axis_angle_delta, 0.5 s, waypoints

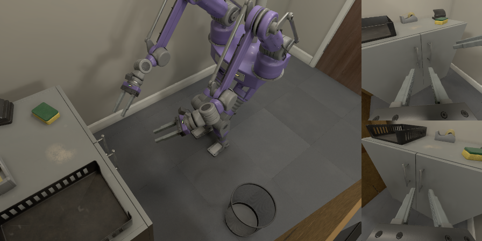R 693 -38 776, 79 35 -50, 39 -92 -2, 35. L 632 181 789, 79 -40 -46, -44 -90 3, 35. Camera 975 690 1666, -42 -46 -78, -79 61 6

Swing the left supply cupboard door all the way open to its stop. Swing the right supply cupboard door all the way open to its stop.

right position: 10.3 5.2 -6.4; rotation: -0.39 0.76 -0.52 9.3
left position: 15.4 -6.1 -7.9; rotation: 0.35 0.61 0.71 14.0
